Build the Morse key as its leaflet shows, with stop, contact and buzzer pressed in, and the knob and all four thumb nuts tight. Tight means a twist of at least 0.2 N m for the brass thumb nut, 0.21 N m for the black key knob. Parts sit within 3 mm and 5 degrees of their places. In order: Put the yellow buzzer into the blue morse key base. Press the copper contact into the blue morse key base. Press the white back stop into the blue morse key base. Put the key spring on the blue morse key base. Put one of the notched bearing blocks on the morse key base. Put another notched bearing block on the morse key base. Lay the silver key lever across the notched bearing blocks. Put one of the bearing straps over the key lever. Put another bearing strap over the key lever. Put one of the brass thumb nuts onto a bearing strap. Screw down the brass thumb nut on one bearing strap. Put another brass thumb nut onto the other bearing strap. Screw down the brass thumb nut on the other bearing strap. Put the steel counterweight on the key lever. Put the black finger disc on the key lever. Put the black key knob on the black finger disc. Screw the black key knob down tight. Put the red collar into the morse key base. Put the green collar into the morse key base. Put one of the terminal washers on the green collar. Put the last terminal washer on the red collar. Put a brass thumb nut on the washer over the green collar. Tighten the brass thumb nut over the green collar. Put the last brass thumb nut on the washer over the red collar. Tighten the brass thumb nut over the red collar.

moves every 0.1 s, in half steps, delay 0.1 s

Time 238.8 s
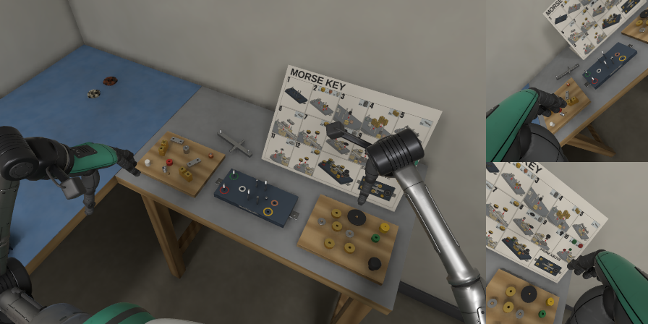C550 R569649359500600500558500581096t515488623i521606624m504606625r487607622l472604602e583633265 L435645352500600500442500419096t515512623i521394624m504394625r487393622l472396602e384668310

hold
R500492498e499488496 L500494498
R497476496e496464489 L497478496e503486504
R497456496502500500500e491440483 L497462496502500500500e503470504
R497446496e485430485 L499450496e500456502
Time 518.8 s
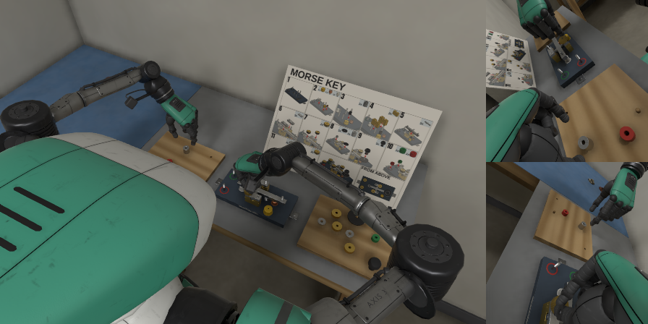C550 R504695388499600499427500569000t515532624i519540620m506543568r490540560l479540555e571632306 L456695435500600500412500548032t515485624i515421626m506456574r490460566l479461559e386636386

R498498501t500502500i498510504m500500505r500501505l500499504
Rt501510498i499500500r500501501
Rt502520494i502489496m500500498r500501498l500501499
R500500500t503530489i504479489m500500497l500500497
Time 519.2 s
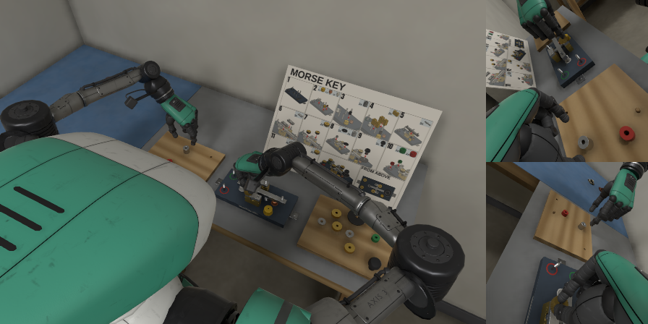C550 R504694388499600500427500569000t515532625i517547624m506543574r491541565l479539559e571632306 L456695435500600500412500548032t515485624i515421626m506456574r490460566l479461559e386636386

Rt503531487i504480488m500500497r499500497l501500497
Rm500500497r499500497l501500498
R499498503i503483490m500500497r500500497l501500498
Ri503484490m500500497r500500497l500500498
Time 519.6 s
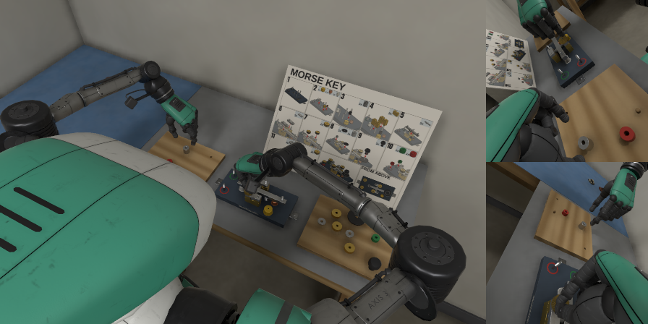C550 R504694388499600499427500569000t514534625i518542622m506543569r490541562l479539556e571632306 L456695435500600500412500548032t515485624i515421626m506456574r490460566l479461559e386636386

R499498503m500500497r500501497l500500498
R498498501m500500497l500500498
Rm500500497r500501497l500501498
Rm500501497
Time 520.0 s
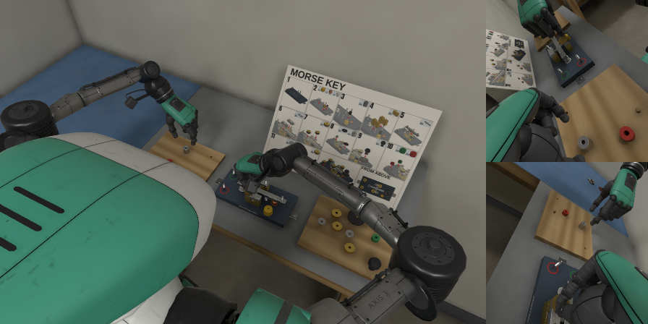C550 R504694388499600499427500569000t514535624i518543622m506543566r490541558l479539553e571632305 L456695435500600500412500548032t515485624i515421626m506456574r490460566l479461559e386636386

R498498501r500501498l500501499
Rm500501499l500501499
Rr499501499l500501499
R500498500l500501499
hold
Rt505527488
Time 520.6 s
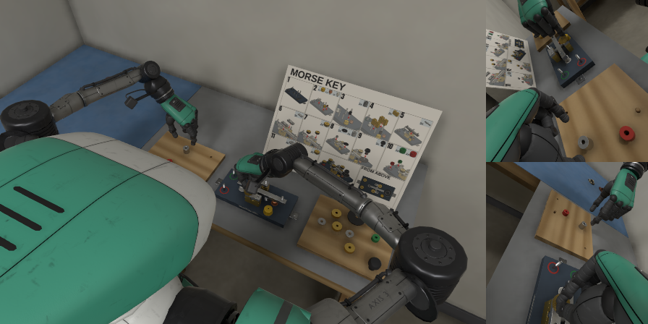C550 R504694388499600500427500569000t512537624i518544623m506545563r489543556l478542551e571632305 L456695435500600500412500548032t515485624i515421626m506456574r490460566l479461559e386636386

Rt505523491i503485492
Rt504517494i501491496m500500501r500500501l501500501
Rt504512497i501496499m500500502r500500502l501499502
Rt503507499i499499500m500499503r500499503l501499503
Rm500499504r500499503l501499503
Rt503507498m500499504r500499503l500499503
hold
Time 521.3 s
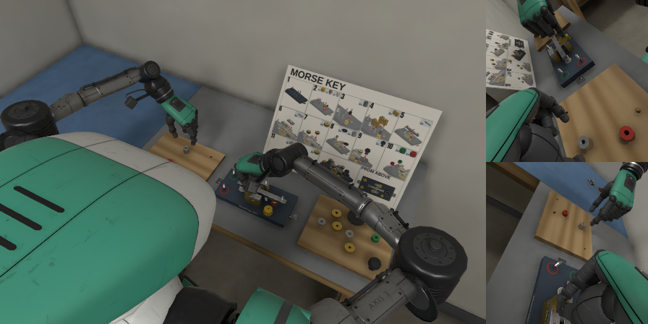C550 R504694388499600500427499569000t513536625i517546624m506544567r490542560l479540554e571632305 L456695435500600500412500548032t515485624i515421626m506456574r490460566l479461559e386636386

Rm500500502r500499502
hold
hold
Rl501500500
hold
Rm500500499r500500499
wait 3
Rr500501500
hold
Rl500500499
Rr500500499
hold
